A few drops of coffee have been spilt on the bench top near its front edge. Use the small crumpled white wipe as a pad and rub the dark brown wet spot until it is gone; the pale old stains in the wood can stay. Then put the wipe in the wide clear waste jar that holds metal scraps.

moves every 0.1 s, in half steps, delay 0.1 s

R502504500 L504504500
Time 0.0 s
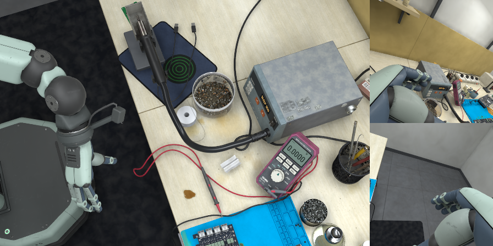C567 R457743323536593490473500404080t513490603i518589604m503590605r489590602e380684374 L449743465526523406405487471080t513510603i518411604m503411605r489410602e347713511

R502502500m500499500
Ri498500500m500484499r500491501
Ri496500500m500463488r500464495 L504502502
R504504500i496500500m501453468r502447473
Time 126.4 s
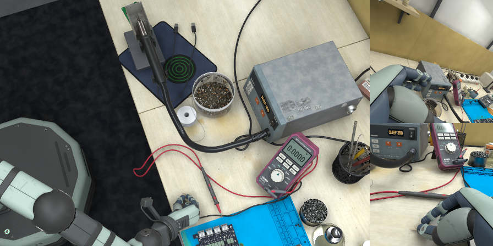C567 R493837338496571571600500506000t513533604i514545606m505537562r492534556e429757314 L449743464526523406405487471080t513510603i518411604m503411605r489410602e347713511

Rt499504500i500495499
Rt500504500
Rt500505500
Rt500507499i501495498
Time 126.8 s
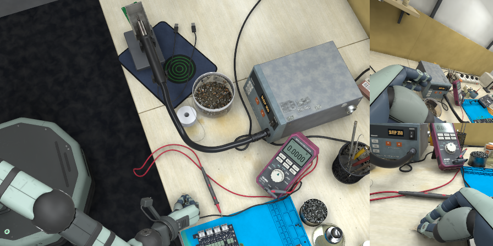C567 R493837338496571571600500506000t512534605i514543605m505537562r492534556e429757314 L449743464526523406405487471080t513510603i518411604m503411605r489410602e347713511

Rt500506499i500497499
Rt501504498m500500499r500500499
hold
hold
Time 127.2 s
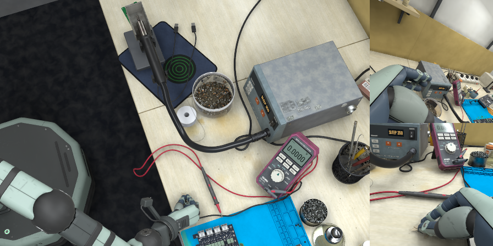C567 R493837338496571571600500506000t512535605i514544606m505537562r492534555e429757314 L449743464526523406405487471080t513510603i518411604m503411605r489410602e347713511

Ri501496499m500500499r500500499
hold
hold
hold
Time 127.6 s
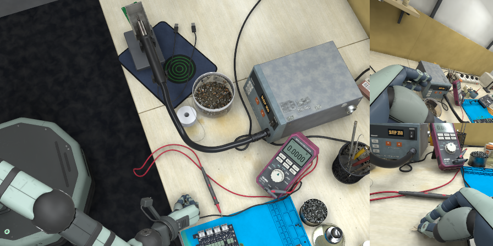C567 R493837338496571571600500506000t513535605i514544606m505537561r492534554e429757314 L449743464526523406405487471080t513510603i518411604m503411605r489410602e347713511

hold
hold
hold
hold
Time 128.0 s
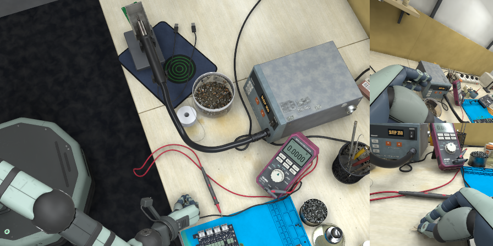C567 R493837338496571571600500506000t513534605i514544606m505537561r492534554e429757314 L449743464526523406405487471080t513510603i518411604m503411605r489410602e347713511

R502494502
R504484502
R510476514502500500500
R514474526506500500500
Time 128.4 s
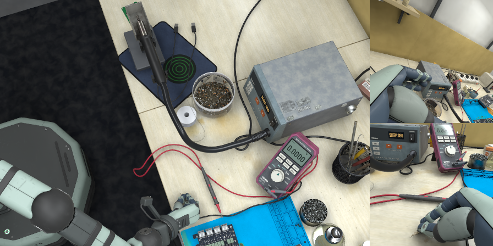C567 R494834339496571571600500506000t513534605i514544606m505537561r492534554e429755314 L449743464526523406405487471080t513510603i518411604m503411605r489410602e347713511

R521476540508500500500
R525482544506500502500
R518492530
R508500512502500500500
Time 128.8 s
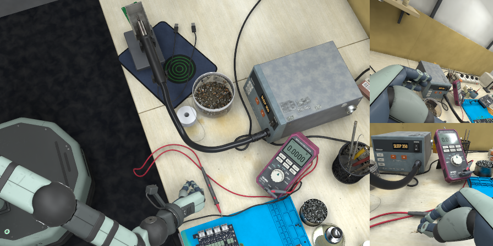C567 R497829347495567574600500506000t513534605i514544606m505537561r492534554e430752316 L449743464526523406405487471080t513510603i518411604m503411605r489410602e347713511

hold
hold
hold
hold
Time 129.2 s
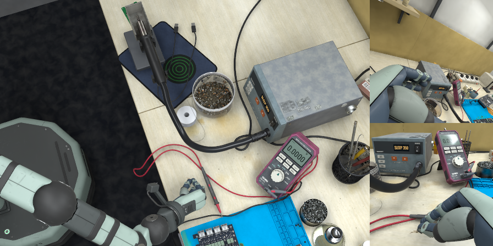C567 R498829347496567574600500506000t513534605i514544606m505537561r492534554e431752317 L449743464526523406405487471080t513510603i518411604m503411605r489410602e347713511

R496514486496500500500
R488526474494500500500
R482534468492500500500e498506494
R484532474494500500500
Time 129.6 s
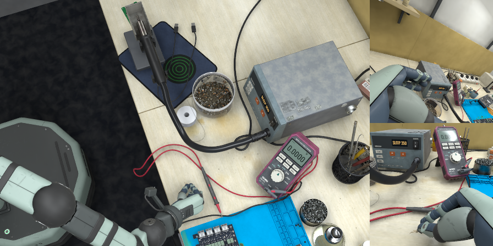C567 R495832344496569572600500506000t513534605i514544606m505537561r492534554e430753316 L449743464526523406405487471080t513510603i518411604m503411605r489410602e347713511

R492526484496500500500
R498520492
R500510494
R498506494
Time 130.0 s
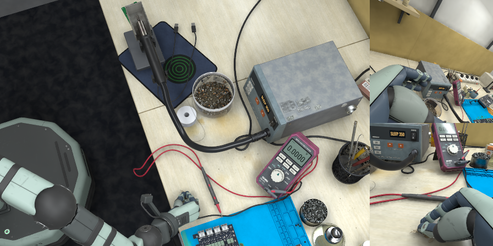C567 R493836340496571571600500506000t513534605i514544606m505537561r492534554e430756316 L449743464526523406405487471080t513510603i518411604m503411605r489410602e347713511

R500504490
R504504488
R508504492
R510504498
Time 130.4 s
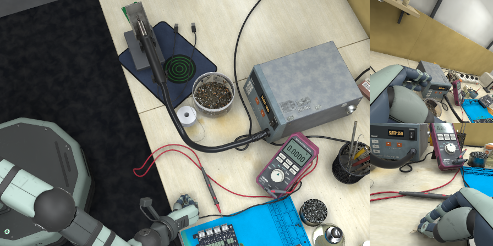C567 R493836338496571571600500506000t513534605i514544606m505537561r492534554e429757315 L449743464526523406405487471080t513510603i518411604m503411605r489410602e347713511

R508504504
R506504508
R504502512
R500502512
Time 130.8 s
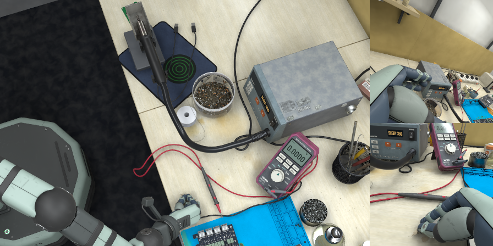C567 R494836339496571571600500506000t513534605i514544606m505537561r492534554e429758315 L449743464526523406405487471080t513510603i518411604m503411605r489410602e347713511

R498504508
R496504502
R498504494
R500504490
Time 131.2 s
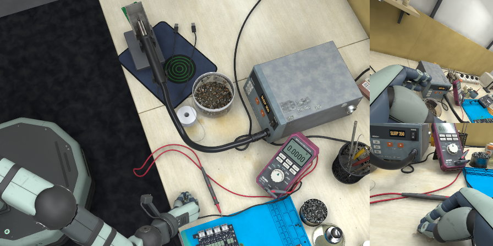C567 R493836340496571571600500506000t513534605i514544606m505537561r492534554e430756316 L449743464526523406405487471080t513510603i518411604m503411605r489410602e347713511

R504504490
R508504490
R508504496
R508504504
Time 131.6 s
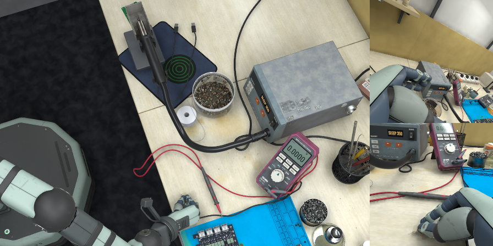C567 R494836338496571571600500506000t513534605i514544606m505537561r492534554e429758314 L449743464526523406405487471080t513510603i518411604m503411605r489410602e347713511

R506504510
R504504512
R500504510
R498502508
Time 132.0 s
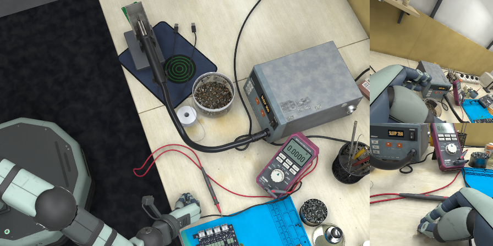C567 R494836340496571571600500506000t513534605i514544606m505537561r492534554e430757315 L449743464526523406405487471080t513510603i518411604m503411605r489410602e347713511

R496502502
R496504496
R500504488
R504504488
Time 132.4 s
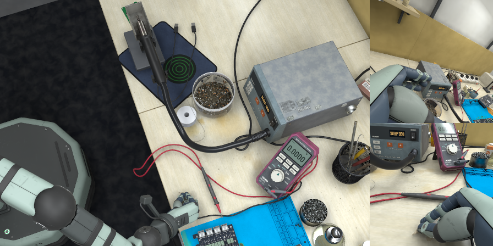C567 R493836340496571571600500506000t513534605i514544606m505537561r492534554e430756315 L449743465526523406405487471080t513510603i518411604m503411605r489410602e347713511

R508504492
R510504498
R508504504
R506504508
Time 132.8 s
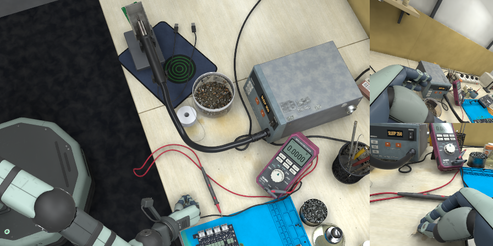C567 R494836338496571571600500506000t513534605i514544606m505537561r492534554e429758315 L449743464526523406405487471080t513510603i518411604m503411605r489410602e347713511

R502504512
R500502512
R500494508
R504486506
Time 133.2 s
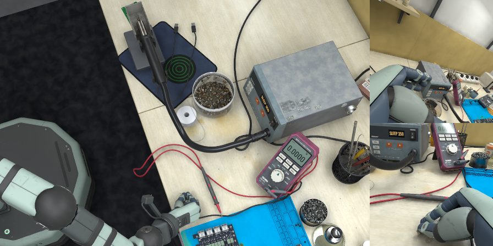C567 R494836340496571571600500506000t513534605i514544606m505537561r492534554e430756316 L449743464526523406405487471080t513510603i518411604m503411605r489410602e347713511

R510476514502500500500
R516472524506500500500
R520478532508500500500
R518488532506500502500
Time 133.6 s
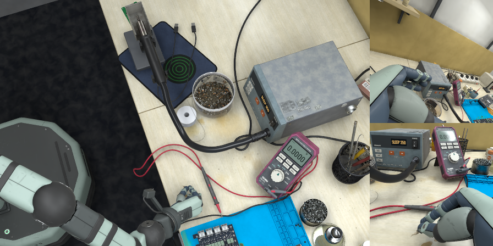C567 R496830344496569573600500506000t513534605i514544606m505537561r492534554e430752316 L449743464526523406405487471080t513510603i518411604m503411605r489410602e347713511

R512496520
R508500508502500500500
hold
hold
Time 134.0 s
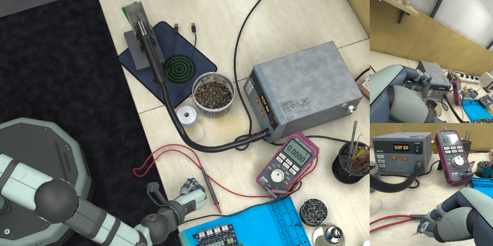C567 R498829347496567574600500506000t513535605i514544606m505537561r492534554e431752318 L449743465526523406405487471080t513510603i518411604m503411605r489410602e347713511

hold
Rt501506498i501494498
Rt502516494i503484493m500500499r500500499
Rt503527487i505473485m500500497r500500498
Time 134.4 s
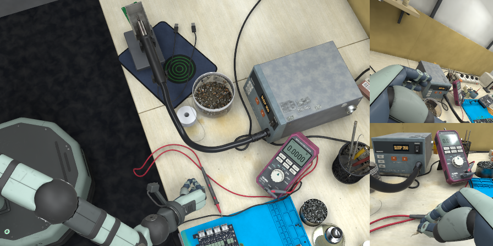C567 R498829347496567574600500506000t512535605i514542605m505537561r492534554e431752318 L449743464526523406405487471080t513510603i518411604m503411605r489410602e347713511

Rt505534481i507468479r500500498
Rm500500497r500500498
Rt509530482m500500497r500500498
Rt509522488i504485489m500500498r500500498
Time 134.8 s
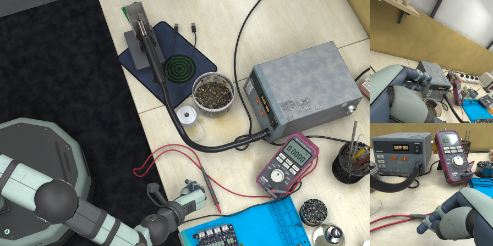C567 R498829347496567574600500506000t508548599i517525597m505538557r492534552e431752318 L449743464526523406405487471080t513510603i518411604m503411605r489410602e347713511

Ri502492494m500500498r500500498
Ri502492493m500500498r500500498
Rt509519489i503489490m500500499r500501498
Rt508519489r500501498
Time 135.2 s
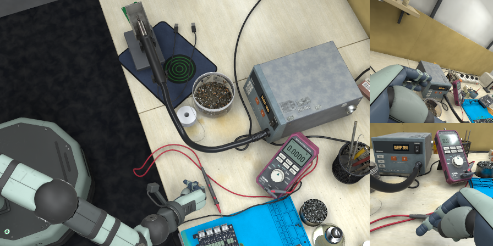C567 R498829347496567574600500506000t508550599i518522595m505541557r492534549e431752318 L449743464526523406405487471080t513510603i518411604m503411605r489410602e347713511

Ri502492494
Ri501494495m500498500r500501499
Ri502492494m500498500
Rt508520489i503489491m500498500r500501499
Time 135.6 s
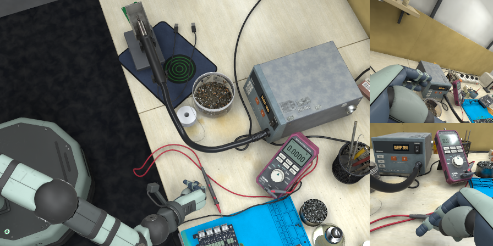C567 R498829347496567574600500506000t508551599i518522595m505543557r492535548e431752318 L449743464526523406405487471080t513510603i518411604m503411605r489410602e347713511

Rm500498500
Rt508520488i503488489m500498500
hold
Ri503489491
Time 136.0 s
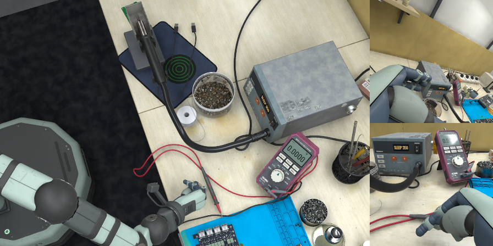C567 R498829347496567574600500506000t508551600i518521595m505543557r492536547e431752318 L449743464526523406405487471080t513510603i518411604m503411605r489410602e347713511

Rt509521487i502492494
hold
Ri503488490
hold
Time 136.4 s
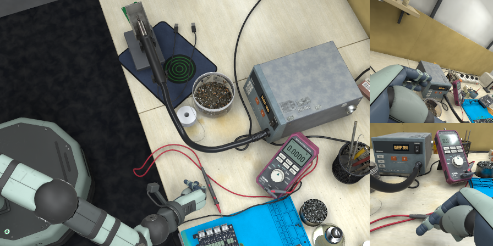C567 R498829347496567574600500506000t508552600i518524597m505544558r492536547e431752318 L449743464526523406405487471080t513510603i518411604m503411605r489410602e347713511

hold
hold
hold
hold
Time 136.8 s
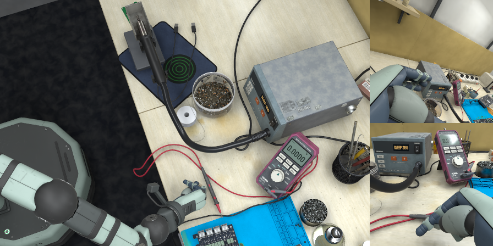C567 R498829347496567574600500506000t507552599i518523596m505544558r492536547e431752318 L449743464526523406405487471080t513510603i518411604m503411605r489410602e347713511

hold
hold
hold
Ri502490491
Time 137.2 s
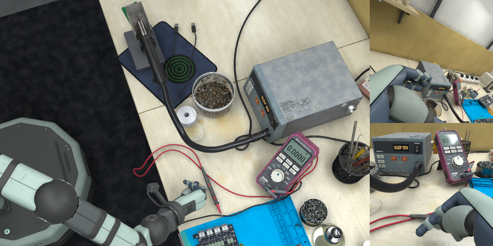C567 R498829347496567574600500506000t508552599i518522595m505544558r492536547e431752318 L449743464526523406405487471080t513510603i518411604m503411605r489410602e347713511

hold
Ri502491492
Ri502492493
hold
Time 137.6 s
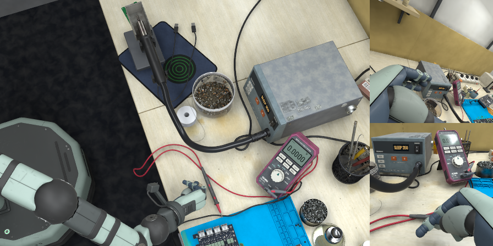C567 R498829347496567574600500506000t508552599i518520594m505544558r492536547e431752318 L449743464526523406405487471080t513510603i518411604m503411605r489410602e347713511

Ri502492494
hold
Ri502491492
Ri503488490
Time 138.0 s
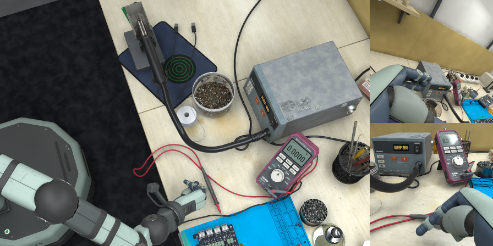C567 R498829347496567574600500506000t508552599i518523596m505544558r492536547e431752318 L449743464526523406405487471080t513510603i518411604m503411605r489410602e347713511

hold
Ri502490492
hold
Ri503489490
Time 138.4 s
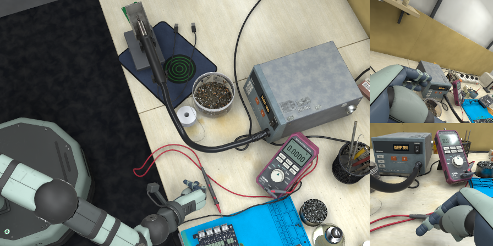C567 R498829347496567574600500506000t508552599i518524596m505544558r492536547e431752318 L449743464526523406405487471080t513510603i518411604m503411605r489410602e347713511

Ri503488489
Ri502489491
Ri502492494
Ri502492493
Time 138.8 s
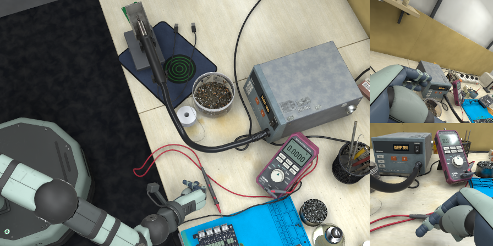C567 R498829347496567574600500506000t508552599i518523596m505544558r492536547e431752318 L449743464526523406405487471080t513510603i518411604m503411605r489410602e347713511

Ri503489490
hold
Ri502492493
hold
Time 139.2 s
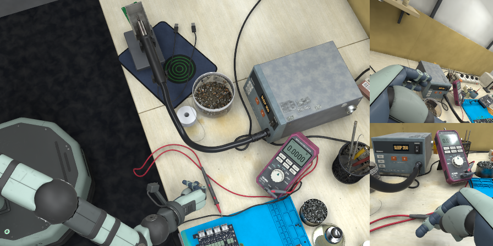C567 R498829347496567574600500506000t508552599i519520593m505544558r492536547e431752318 L449743464526523406405487471080t513510603i518411604m503411605r489410602e347713511

hold
hold
hold
hold
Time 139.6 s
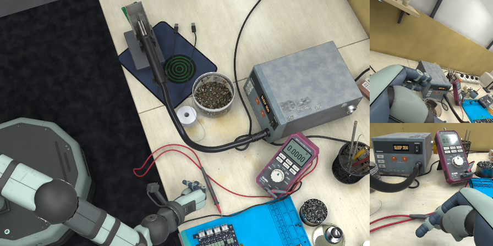C567 R498829347496567574600500506000t508552599i518520594m505544558r492536547e431752318 L449743464526523406405487471080t513510603i518411604m503411605r489410602e347713511

hold
hold
hold
hold
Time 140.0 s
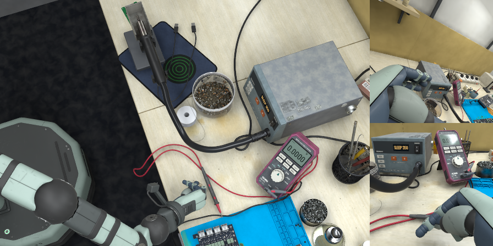C567 R498829347496567574600500506000t508552599i518520594m505544558r492536547e431752318 L449743464526523406405487471080t513510603i518411604m503411605r489410602e347713511

hold
hold
hold
hold
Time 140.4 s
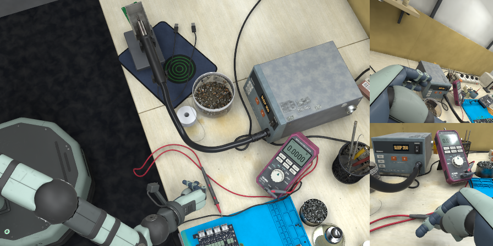C567 R498829347496567574600500506000t508552599i518520594m505544558r492536547e431752318 L449743464526523406405487471080t513510603i518411604m503411605r489410602e347713511

hold
hold
hold
hold
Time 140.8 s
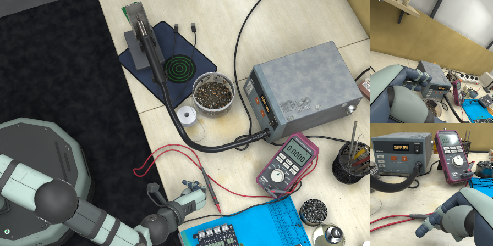C567 R498829347496567574600500506000t508552599i519520594m505544558r492536547e431752318 L449743464526523406405487471080t513510603i518411604m503411605r489410602e347713511

hold
hold
hold
hold
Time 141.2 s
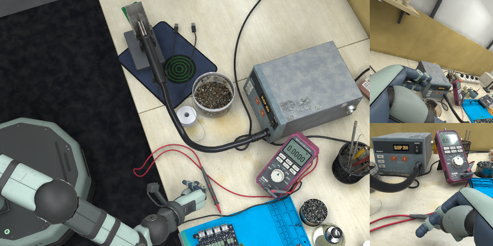C567 R498829347496567574600500506000t508552599i519520593m505544558r492536547e431752318 L449743464526523406405487471080t513510603i518411604m503411605r489410602e347713511

hold
hold
hold
hold
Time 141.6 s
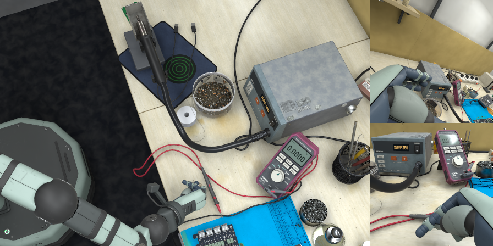C567 R498829347496567574600500506000t508552599i519520593m505544558r492536547e431752318 L449743464526523406405487471080t513510603i518411604m503411605r489410602e347713511

hold
hold
hold
hold
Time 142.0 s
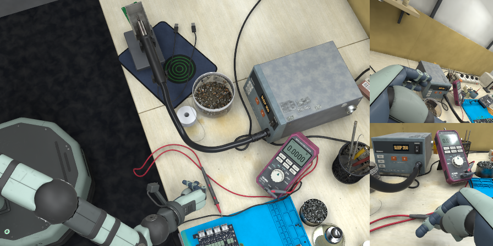C567 R498829347496567574600500506000t508552599i519520593m505544558r492536547e431752318 L449743464526523406405487471080t513510603i518411604m503411605r489410602e347713511

hold
hold
hold
hold
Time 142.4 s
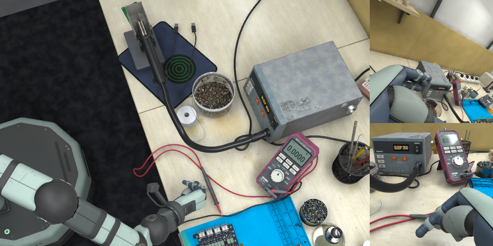C567 R498829347496567574600500506000t508552599i519520593m505544558r492536547e431752318 L449743464526523406405487471080t513510603i518411604m503411605r489410602e347713511

hold
hold
hold
hold
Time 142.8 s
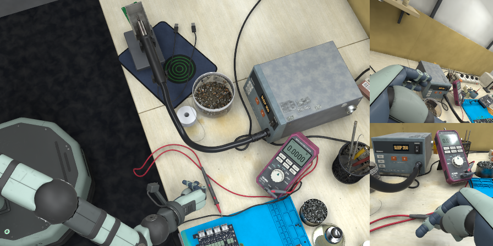C567 R498829347496567574600500506000t508552599i519520593m505544558r492536547e431752318 L449743464526523406405487471080t513510603i518411604m503411605r489410602e347713511

hold
hold
hold
hold
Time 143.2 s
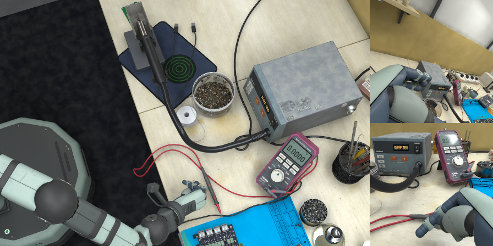C567 R498829347496567574600500506000t508552599i519520593m505544558r492536547e431752318 L449743464526523406405487471080t513510603i518411604m503411605r489410602e347713511

hold
hold
hold
hold
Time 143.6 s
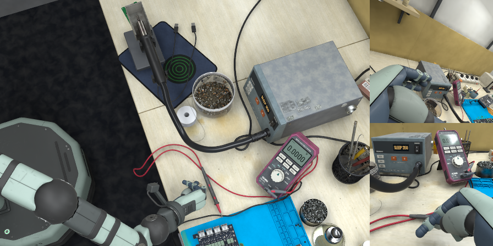C567 R498829347496567574600500506000t508552599i519520593m505544558r492536547e431752318 L449743464526523406405487471080t513510603i518411604m503411605r489410602e347713511

hold
hold
hold
hold
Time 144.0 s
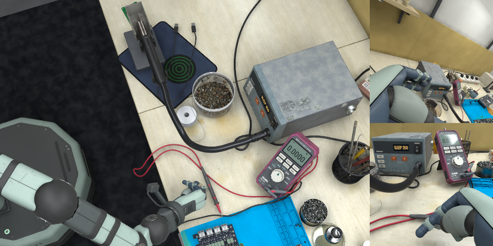C567 R498829347496567574600500506000t508552599i519520593m505544558r492536547e431752318 L449743464526523406405487471080t513510603i518411604m503411605r489410602e347713511

hold
hold
hold
R508506496498498498500t506519488i501494495m500499500
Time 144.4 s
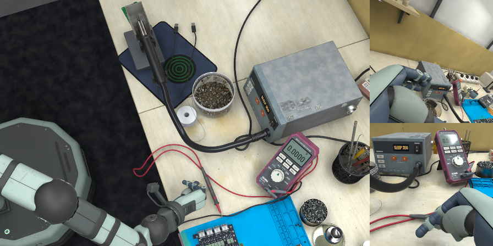C567 R498829347496567574600500506000t508552599i519520593m505544558r492536547e431752318 L449743464526523406405487471080t513510603i518411604m503411605r489410602e347713511

R512510492498496496500t504510494i499501501r500499502
R512512488498494496500t504491503i496517509m500496502r500499504
R512512488500494496500t502482505i495529512m500494505r500498508
R512512488500496494500t502481505i496526510m501495503
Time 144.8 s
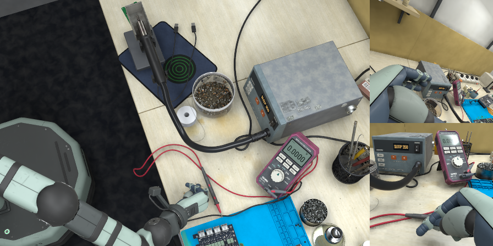C567 R499830345495568573600498509000t508549600i518524596m505542558r492535550e431756317 L449743464526523406405487471080t513510603i518411604m503411605r489410602e347713511

R512512488498496494500t502483503i496523507
R514512490498496496500t503486503m500498501
R514512490498496496500m500498501r500500501
R514514490500496494500t504495501
